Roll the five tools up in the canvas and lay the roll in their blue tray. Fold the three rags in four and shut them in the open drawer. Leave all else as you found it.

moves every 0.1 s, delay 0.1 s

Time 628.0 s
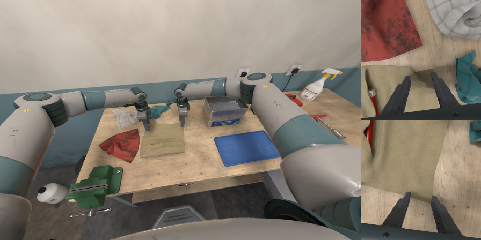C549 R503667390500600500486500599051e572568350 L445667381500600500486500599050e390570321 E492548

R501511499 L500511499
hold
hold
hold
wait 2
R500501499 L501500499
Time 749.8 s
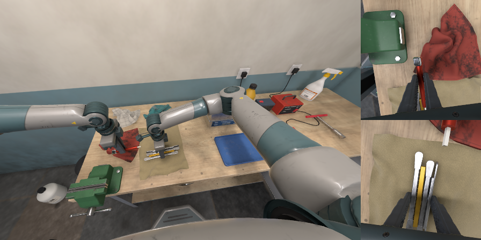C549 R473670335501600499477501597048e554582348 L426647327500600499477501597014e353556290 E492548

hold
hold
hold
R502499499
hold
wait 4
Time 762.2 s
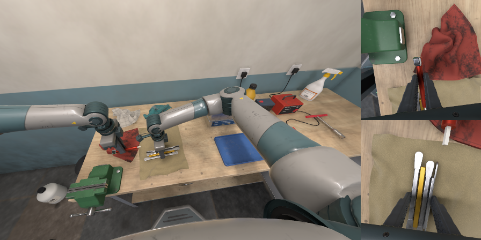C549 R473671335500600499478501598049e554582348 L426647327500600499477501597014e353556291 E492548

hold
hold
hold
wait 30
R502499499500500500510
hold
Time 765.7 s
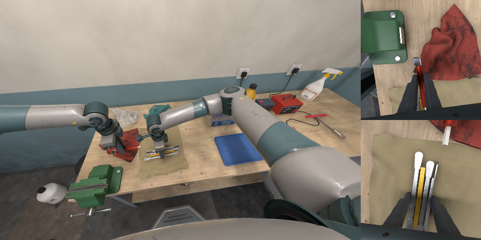C549 R473671335500600499478501598050e554582348 L426647327500600499477501597014e353556291 E492548

hold
R501499499
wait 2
R501487499500500500503
R501476499501500500503e500483504
R502468499
R503469498500500500497 L502499499
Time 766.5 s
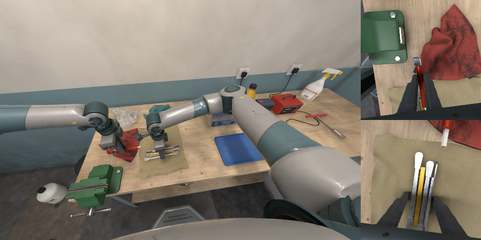C549 R473668335501600499478501598062e555580349 L426647328500600499477501597014e353556291 E492548

R509474496 L505499500
R515479495499500500497 L508500501
R524483493 L513500501
R531485491 L517501502
R538487489 L520501502500500501500
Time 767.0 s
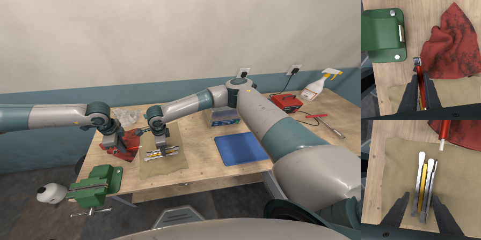C549 R477657334500600499478501598056e559573350 L428647328500600499477501597014e355556292 E492548

R541488487500500500495 L523502503e518500522
R543490487 L524503503
R542492488 L525504504500500501500
R540494489 L526504504
R538495490 L527504505
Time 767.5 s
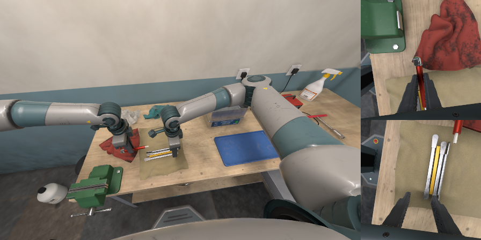C549 R493654330500600499478501598051e574571350 L436650329499600499477501597014e361558301 E492548

R539496490500500501500 L529504505500500501500
R540496490499500502500 L531506506
R541497490499500504500e551495486 L534508506500500502500
R539497490499500505500 L536510507e536508528
R535498491499500505500 L537511507500501502500
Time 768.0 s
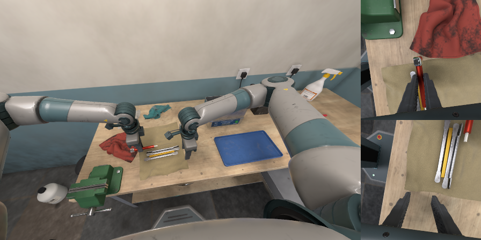C549 R507652326498600499478500598051e592569346 L447652332498600499477501597014e372561310 E492548

R529497493499500504500 L536512507
R519498495 L533515505
R511499497 L530518504
L526521504
R501500498500500500500 L522522503500500500500
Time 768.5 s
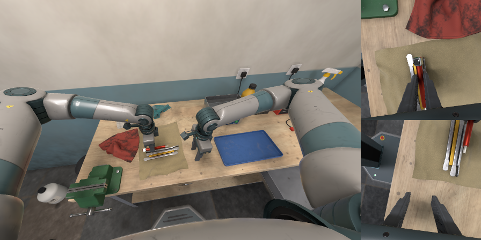C549 R520651323492600498478500598051e606568340 L462658335495600498478501598014e386565320 E492548

L515516501
L508508500
hold
hold
hold
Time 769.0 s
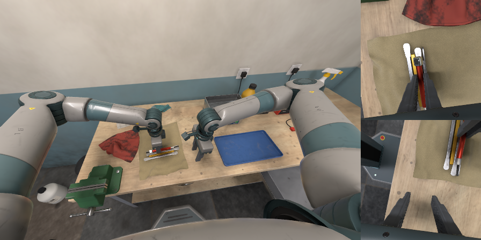C549 R520651323492600498478500598051e607568339 L468664336495600498478501598014e392570323 E492548

hold
hold
hold
R498499499
hold
hold
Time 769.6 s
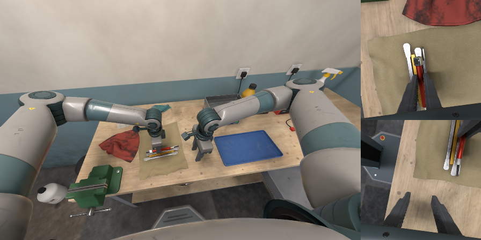C549 R520651323492600498478500598051e607568339 L468664336495600498478501598014e392570323 E492548

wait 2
R500499499
L499500499
L499501499
L499503499
L500503499
L500504499
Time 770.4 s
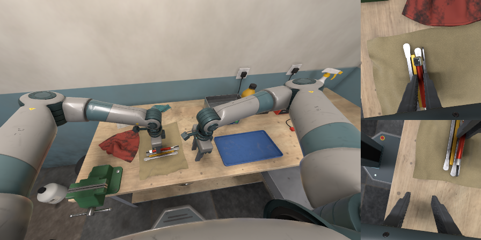C549 R520651323492600498478500598051e607568339 L468664336495600498478501598014e392570323 E492548

L500504500
L500504500
L500503500
L499503500
L499503499
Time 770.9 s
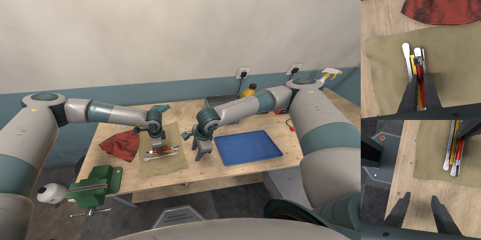C549 R520651323492600498478500598051e607568339 L468666336495600498478501598014e393571323 E492548

L499503499
L500502499
hold
hold
hold
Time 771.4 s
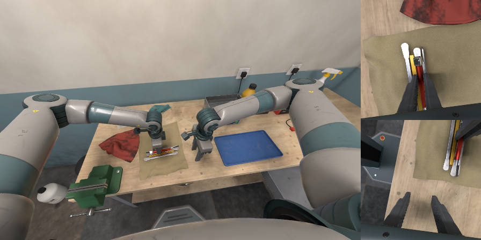C549 R520651323492600498478500598051e607568339 L468668336495600498478501598014e393572323 E492548

L500499499500500500490
hold
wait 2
L499499499500500500507
hold
L499499499500500500510
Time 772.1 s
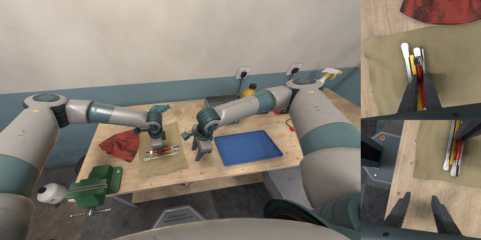C549 R520651323492600498478500598051e607568339 L468668336495600498478501598014e393572323 E492548

L500499499500500500503
hold
hold
L500499499501500500506
hold
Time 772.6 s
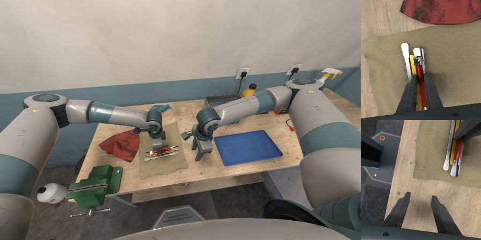C549 R520651323492600498478500598051e607568339 L468667337495600498478501598017e393572323 E492548

hold
L499500498
hold
hold
hold
L500487499500500500505
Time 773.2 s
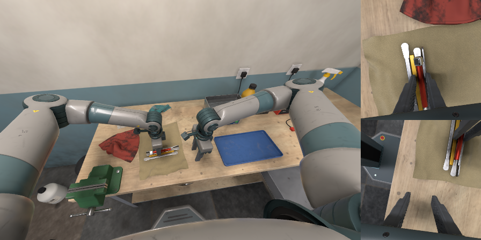C549 R520651323492600498478500598051e607568339 L468668336495600499478500598023e393572323 E492548

L500476499500500500508
L499470499e498479502
L498474497500500500504
R498500498 L494482492
R495501497501500498500 L489488487500500499503
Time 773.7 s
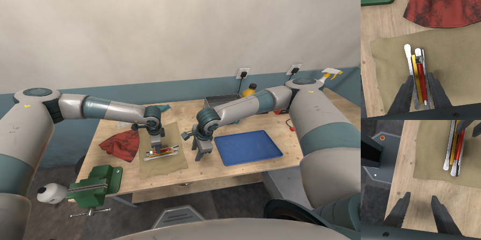C549 R520651323492600498478500598051e607568339 L468659336495600499478500598035e392567323 E492548

R493503496501500497500 L483492479500500498500
R490504495501500496497 L479493474500500498503
R489504494501500496500 L476494469500500498500
R487505494501500496500 L475495466501500498504
R487506494501500496500 L476496464500500498500
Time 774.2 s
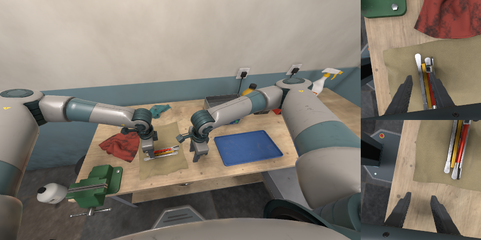C549 R517652322496600499478500598048e601569342 L461656327497600499478500598045e383565318 E492548

R486507495 L479498463500500498500
R485508496 L483500465
R485509496 L487503466e483506486
R483511496 L492508468e490508491
R484512496 L495511471500500500503e494511493
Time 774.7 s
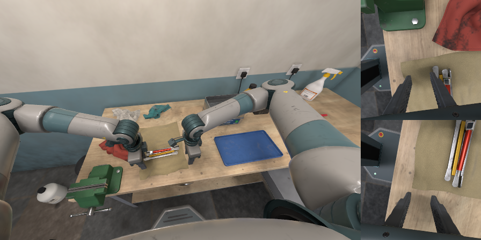C549 R511656320499600500478500598048e591572345 L453656313500600500478500598045e372566310 E492548

R488509497 L497509480e498508496
L499505489
hold
hold
hold
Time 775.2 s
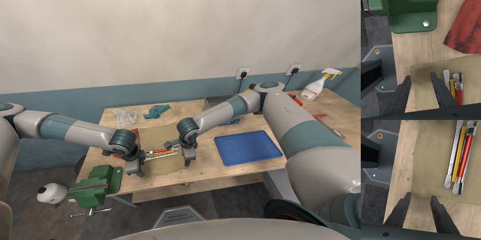C549 R507659320499600500478500598048e586575346 L452659307500600500478500598048e371569309 E492548

hold
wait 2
R500506499 L499506499
R500513499 L499513499
R500520499500499499500 L498520499
R500523499 L498522499
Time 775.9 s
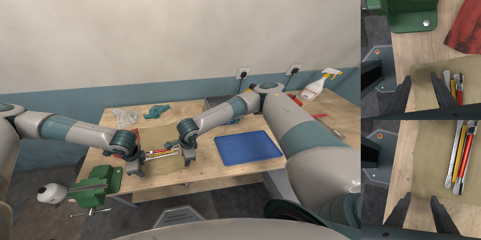C549 R507661320499600500478500598048e586577346 L451661307500600500478500598048e370570308 E492548

R500523499 L499523499
R500522499 L499522498
R500515499 L500515498
L501508499
hold
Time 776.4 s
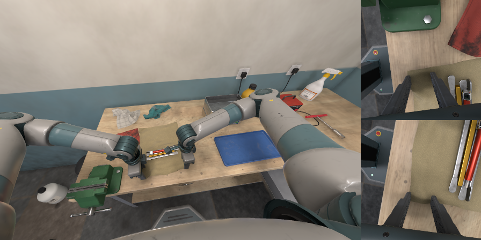C549 R507670320500600500477501597048e585583345 L451670307500600499478501598048e371577307 E492548

L501500499
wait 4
L501499499
hold
hold
hold
R501501499 L501501499
R501502499 L501502499
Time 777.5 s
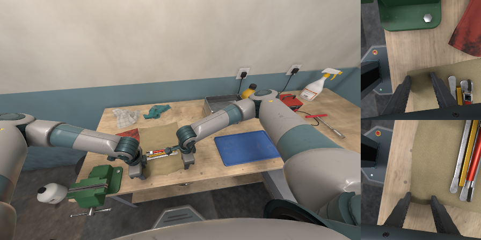C549 R507671320500600500477500597048e585583345 L451671307500600500478500598048e371578307 E492548

R501503499 L501503499
R500503499 L500503499
R500503499 L500503499
R500504499500500500492 L500503500500500500492
R500504500 L500503501
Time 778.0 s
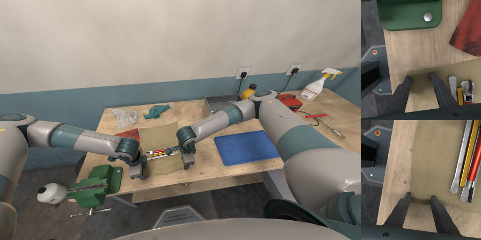C549 R507672320500600500477500597048e585584345 L451672307500600500478500598048e371579307 E492548

R500503502 L500503502500500500494
R500502502500500500497 L499503503
R499502503500501500491 L499502503500499500496
R499502503500501500496 L499502504
R499502503500500500497 L499502503500500500496
